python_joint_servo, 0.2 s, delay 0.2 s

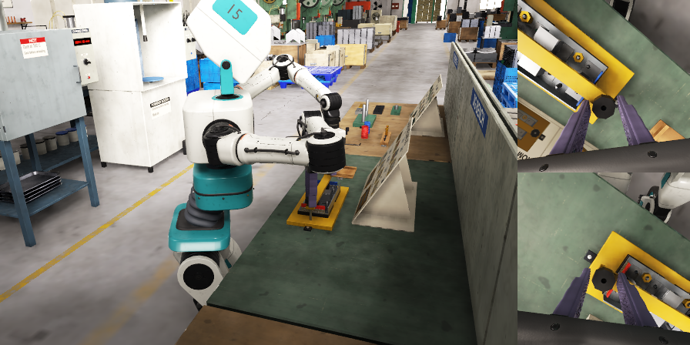R joints 97 41 -91 131 -83 89 -90, 318 -130 89, 0 0 -100, 1 100 0, 46. L joints 118 29 -120 105 -69 70 87, 435 125 88, 0 0 -100, -37 93 0, 46. Torso joints 344. Base. Camera 82 -1355 668, 5 93 -36, 100 -7 -3
right.servo_j([1.697, 0.719, -1.588, 2.279, -1.454, 1.559, -1.576])
right.gripper.move(0.046)
left.servo_j([2.068, 0.507, -2.097, 1.831, -1.196, 1.221, 1.517])
left.gripper.move(0.046)
torso.move(0.344)
base.move(0.000, 0.000, 0.000)

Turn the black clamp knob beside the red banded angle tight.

right.servo_j([1.661, 0.718, -1.556, 2.277, -1.468, 1.583, -2.478])
left.servo_j([2.155, 0.450, -2.212, 1.826, -1.107, 1.138, 2.372])
